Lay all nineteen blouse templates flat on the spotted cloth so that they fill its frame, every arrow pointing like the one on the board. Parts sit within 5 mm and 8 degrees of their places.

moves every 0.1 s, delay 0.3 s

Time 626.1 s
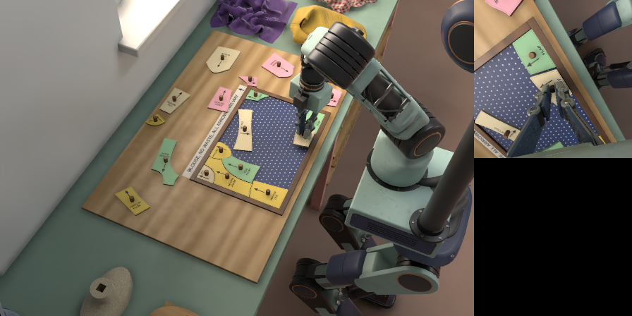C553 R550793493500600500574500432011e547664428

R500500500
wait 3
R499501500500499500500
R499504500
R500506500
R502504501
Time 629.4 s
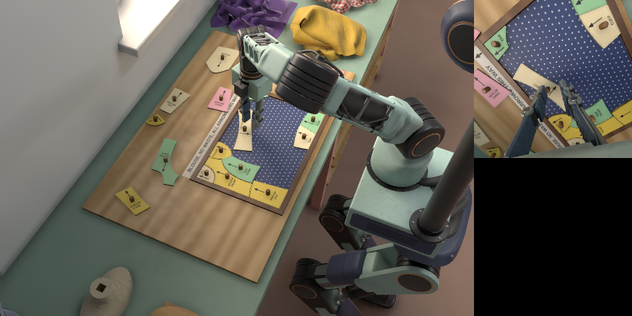C553 R510789500502600500571499429028e533679426

hold
hold
R500505500
R500511500
R501511501
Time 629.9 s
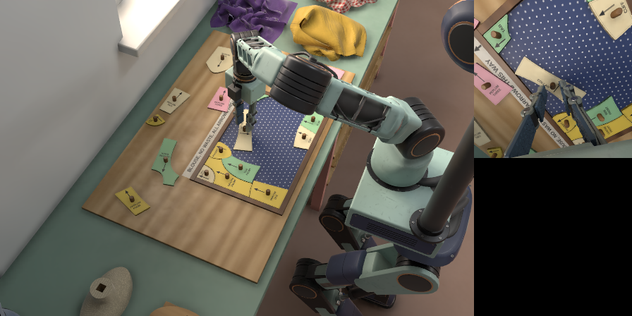C553 R509792500501600500571500429028e532680426

R500506501
hold
hold
hold
R500500500500500500472
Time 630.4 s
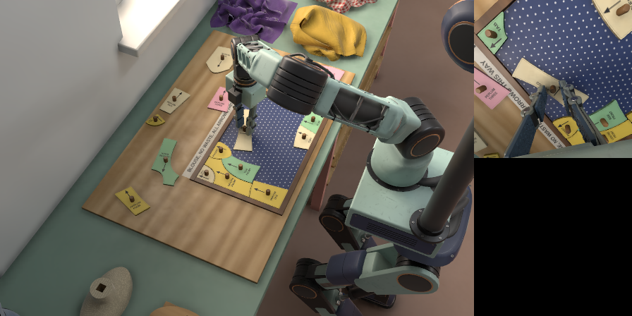C553 R509796500500600500571500429028e530682428

hold
hold
hold
hold
hold
R500494500
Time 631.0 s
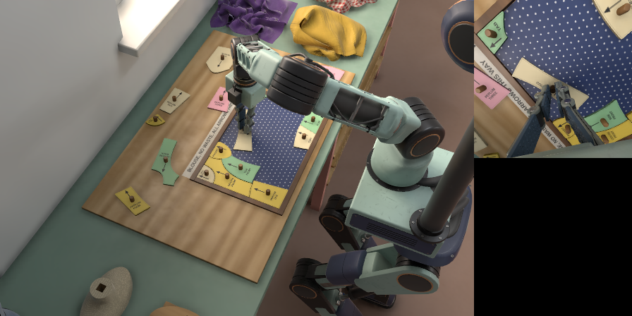C553 R509796500500600500571500429011e530682428

R501485500500499500500
R503480500500492500500e509489497
R508482502500481500500e511486501
R513488503500469500500
R519495504500456500500
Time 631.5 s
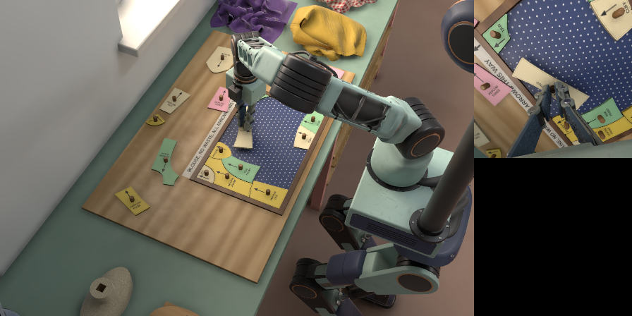C553 R509790500500600500574500433011e533679427

R523499504500448499500
R524500503500446499500e522476520
R524500503500445500500e523478520
R524500504500444500500
R524499504500445499500
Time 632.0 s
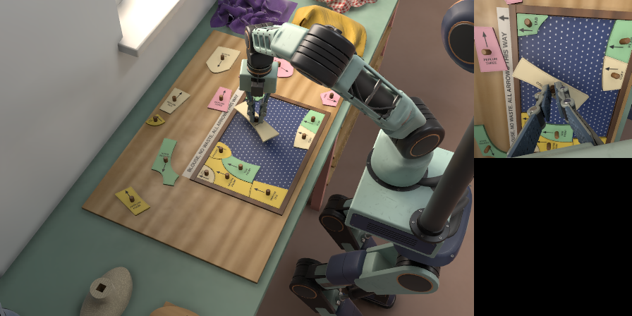C553 R519787502500600500600500509011e543666435

R524499504500445499500
R523500504500445500500e525485521
R524500505500445500500e524487519
R523502505500446499500e522490519
R523505505500448499500e518493518
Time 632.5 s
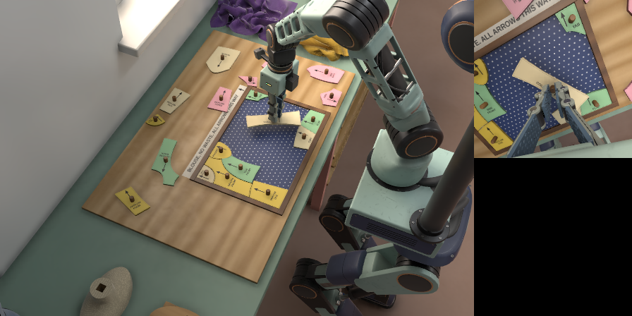C553 R533787504499600500542500591011e558655447

R519508504500457500500e510497515
R512511502500470500500
R506512501500482500500
R503509500
R501505500
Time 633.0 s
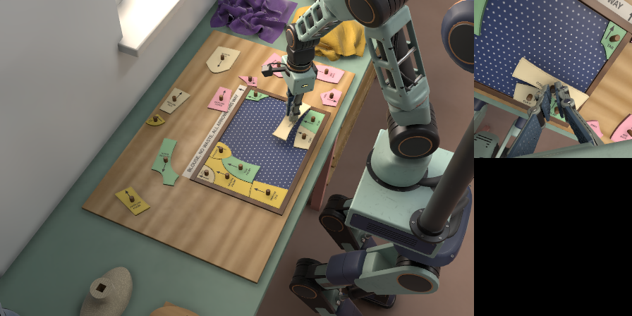C553 R543790507499600500460500592011e566652456

R500502500
hold
R500500500
hold
hold
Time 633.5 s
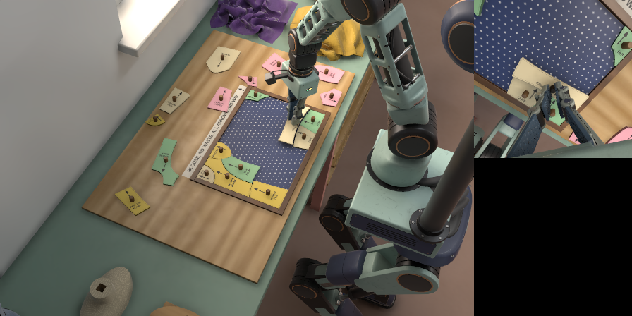C553 R544793507499600500454500589011e565653458

R500504500
R501507500
R502505501
R502502501
hold
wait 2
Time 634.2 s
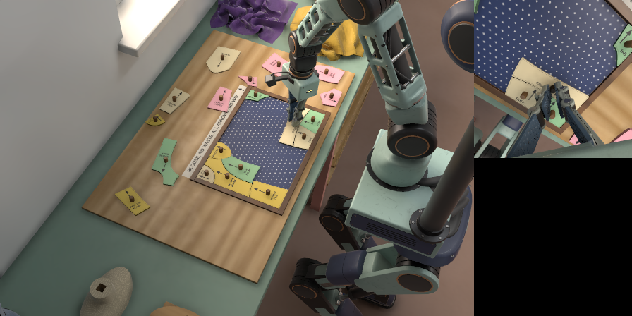C553 R544795507499600500454500589011e563654459

R501500500500500500517
hold
R500500500
hold
R500495500
R501485501
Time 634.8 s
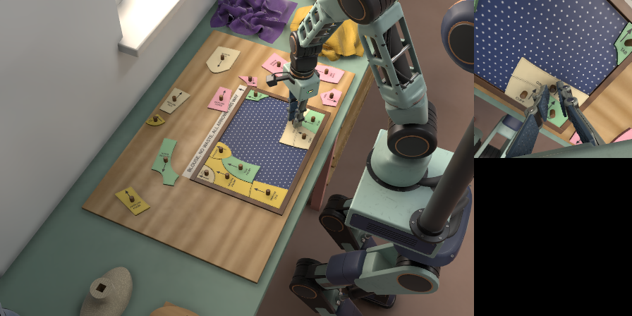C553 R545795507499600500454500589028e563654459

R508480508
R519483518500501500500
R532489530
R544495539500502500500
R548501542500502499500e499506526
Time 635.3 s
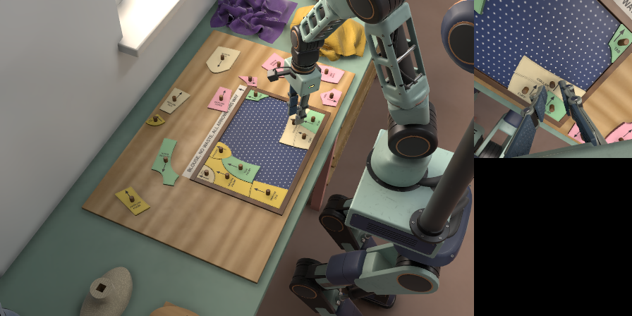C553 R547789509499600500455500589028e570651458

R546505540500502499500e495509529
R536508532e495509527
R522510519
R510509509
hold
